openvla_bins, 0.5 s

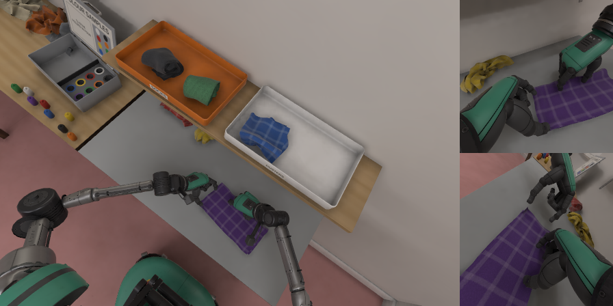R 34 223 955, -11 39 92, -75 -64 18, 44, tips 15 6 124, 15 87 125, 6 43 74, -10 40 66, -21 39 60. L -83 160 932, 25 65 71, -65 66 -37, 44, tips 15 -6 124, 15 -87 126, 6 -44 75, -10 -40 66, -21 -39 59. Base. Camera 978, 11 -39 -91

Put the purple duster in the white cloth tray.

127 130 134 128 128 128 115 128 128 128 128 128 128 128 128 128 128 128 128 128 128 128 128 128 128 128 128 128 117 128 128 128 128 128 128 128 128 128 128 128 128 128 128 128 128 128 128
